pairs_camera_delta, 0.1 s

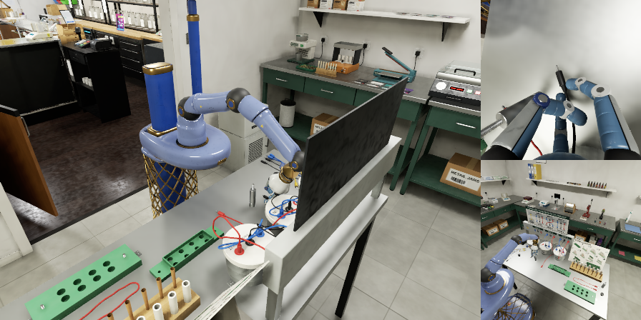R 112 155 1244, -39 59 70, 69 69 -20, 26, tips 0 28 102, 16 9 146, -15 9 146. Base. Camera 794, 2 -86 -51

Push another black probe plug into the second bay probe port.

position x=+1 y=+7 z=+4 rotation rx=-0.1 ry=+0.2 rz=+0.0 thumb thumb_x=+0 thumb_y=+0 thumb_z=+0 index index_x=+0 index_y=+0 index_z=+0 middle middle_x=-1 middle_y=+0 middle_z=-1 | base forward=+0 left=+0 turn_left=+0.0
